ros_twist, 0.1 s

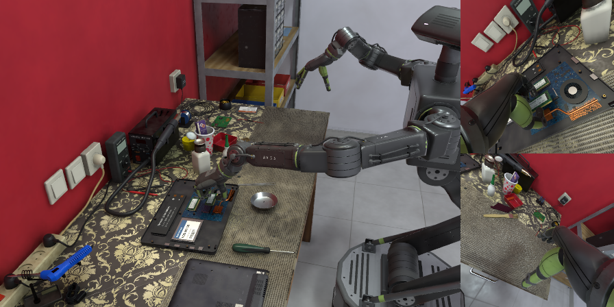R 440 -226 219, 0 0 -100, 100 0 0, 96, tips 15 -12 123, 21 106 124, 4 106 125, -13 107 122, -28 104 102. L 682 349 40, 1 1 -100, -100 -6 -1, 17, tips 17 -21 106, 18 -62 109, 6 -45 65, -10 -42 57, -21 -41 52. Camera 285 1382 880, 26 -82 -52, -96 -29 -2

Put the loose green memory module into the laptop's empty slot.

right_twist: {linear: {x: 0.000, y: 0.000, z: 0.000}, angular: {x: 0.00, y: 0.00, z: 0.00}}
right_gripper: {position: 0.096}
right_thumb: {thumb_x: 0.000, thumb_y: 0.000, thumb_z: 0.000}
right_index: {index_x: 0.000, index_y: 0.000, index_z: 0.000}
right_middle: {middle_x: 0.000, middle_y: 0.000, middle_z: 0.000}
right_ring: {ring_x: 0.000, ring_y: 0.000, ring_z: 0.000}
right_little: {little_x: 0.000, little_y: 0.000, little_z: 0.000}
left_twist: {linear: {x: 0.059, y: -0.009, z: -0.037}, angular: {x: 0.00, y: 0.00, z: 0.00}}
left_gripper: {position: 0.001}
left_thumb: {thumb_x: 0.000, thumb_y: 0.000, thumb_z: 0.000}
left_index: {index_x: 0.000, index_y: 0.000, index_z: 0.000}
left_middle: {middle_x: 0.000, middle_y: 0.000, middle_z: 0.000}
left_ring: {ring_x: 0.000, ring_y: 0.000, ring_z: 0.000}
left_little: {little_x: 0.000, little_y: 0.000, little_z: 0.000}
